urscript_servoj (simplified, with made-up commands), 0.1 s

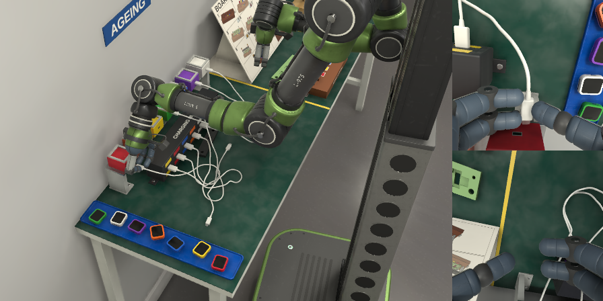R joints 1 -24 123 -39 -88 -100, 337 -290 157, 8 1 -100, -15 99 0, 22, tips 0 -20 130, 12 19 131, -12 19 131. L joints -12 14 75 -43 -91 -84, 559 203 101, 4 5 -100, 12 99 6, 7, tips 0 12 130, 12 -12 130, -12 -12 130. Torso joints 827. Base. Camera 36 1174 1292, 19 -67 -72, -96 -27 0
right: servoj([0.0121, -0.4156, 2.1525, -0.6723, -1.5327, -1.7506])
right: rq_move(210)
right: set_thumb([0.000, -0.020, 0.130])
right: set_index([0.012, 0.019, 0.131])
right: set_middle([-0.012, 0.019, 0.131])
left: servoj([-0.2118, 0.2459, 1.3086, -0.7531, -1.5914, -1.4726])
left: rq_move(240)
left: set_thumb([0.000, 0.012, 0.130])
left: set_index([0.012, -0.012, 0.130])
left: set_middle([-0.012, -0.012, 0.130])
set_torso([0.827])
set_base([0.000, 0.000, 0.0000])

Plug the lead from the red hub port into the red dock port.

right: rq_move(211)
right: set_middle([-0.012, 0.020, 0.131])
left: servoj([-0.2203, 0.2612, 1.2856, -0.7534, -1.5408, -1.6167])
left: rq_move(255)
left: set_thumb([0.000, 0.009, 0.128])
left: set_index([0.012, -0.008, 0.128])
left: set_middle([-0.012, -0.010, 0.129])
set_base([0.000, 0.000, -0.0001])
